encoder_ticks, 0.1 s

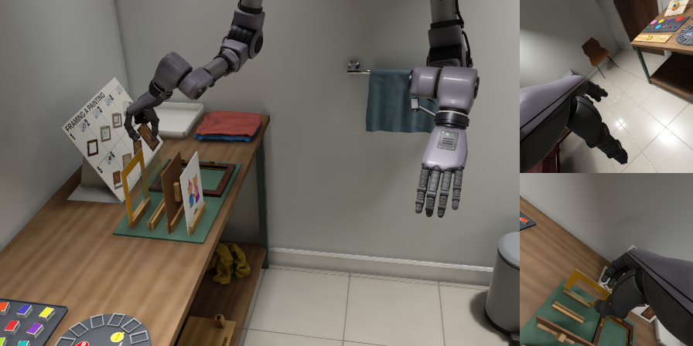R joints -1 11 91 -25 -83 79, 414 -444 288, 0 0 -100, 23 -97 0, 35, tips 15 22 124, 23 72 126, 5 72 125, -11 40 67, -27 37 60. L joints 10 14 97 14 -71 2, 540 353 359, 0 0 -100, -100 0 0, 96, tips 15 12 123, 26 -105 124, 5 -106 125, -16 -106 122, -40 -102 103. Torso joints 787. Base. Camera 1557 470 996, -77 -38 -51, -42 91 -4
2040,2177,3087,1764,1106,2950,35,15,22,124,23,72,126,5,72,125,-11,40,67,-27,37,60,2167,2211,3156,2202,1245,2070,96,15,12,123,26,-105,124,5,-106,125,-16,-106,122,-40,-102,103,787,0,0,2048

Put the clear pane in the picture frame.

2041,2177,3091,1765,1102,2948,35,15,21,125,23,72,126,5,72,125,-11,40,66,-27,37,60,2168,2211,3157,2202,1243,2070,96,15,12,123,26,-105,124,5,-106,125,-16,-106,122,-40,-102,103,781,0,0,2048
